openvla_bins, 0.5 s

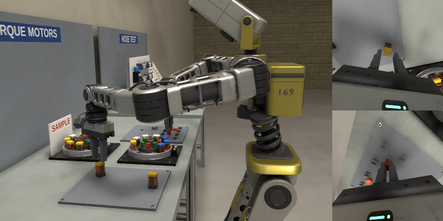R 13 84 1444, 2 98 21, -82 14 -56, 9. L -220 151 1010, 1 98 21, -77 -12 62, 33. Base. Camera 422, -2 -98 -21

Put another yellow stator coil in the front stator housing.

104 100 76 129 174 139 0 128 146 132 128 129 128 76 128 128 128
